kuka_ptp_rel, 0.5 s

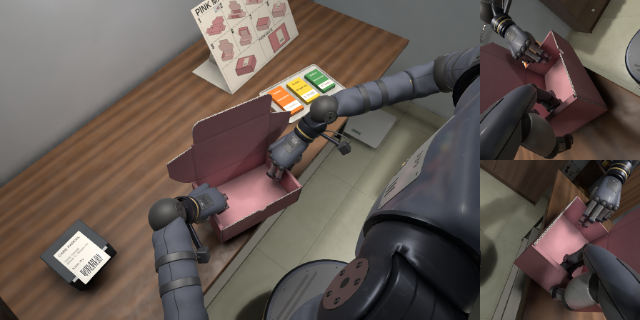R joints 18 48 -56 111 57 -43 -32, 377 -110 821, 10 4 -99, 25 97 6, 7, tips 16 36 124, 23 58 124, 6 59 124, -10 43 54, -22 42 51. L joints 19 33 -37 98 69 -68 -80, 447 114 840, 27 -7 -96, 25 97 0, 33, tips 15 -23 124, 24 -71 125, 6 -71 125, -10 -40 66, -21 -39 60. Torso joints 789. Base. Camera 136 355 1648, 36 -43 -83, -78 -63 -2

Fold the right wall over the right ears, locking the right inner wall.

R: PTP_REL {A1 1.02, A2 -0.55, A3 0.49, A4 2.43, A5 -3.61, A6 -3.93, A7 4.27}
R: GRIP(0.0)
R: SET_thumb({thumb_x 1.8, thumb_y 11.5, thumb_z -5.3})
R: SET_index({index_x -0.4, index_y -5.6, index_z -2.2})
R: SET_middle({middle_x -1.0, middle_y -5.4, middle_z -2.0})
L: PTP_REL {A1 4.14, A2 -1.86, A3 -1.24, A4 -5.34, A5 3.28, A6 -2.89, A7 -6.42}
L: GRIP(17.0)
L: SET_thumb({thumb_x 0.0, thumb_y -9.4, thumb_z 0.0})
L: SET_index({index_x -0.2, index_y 7.5, index_z 0.6})
L: SET_middle({middle_x 0.0, middle_y 8.9, middle_z 0.3})
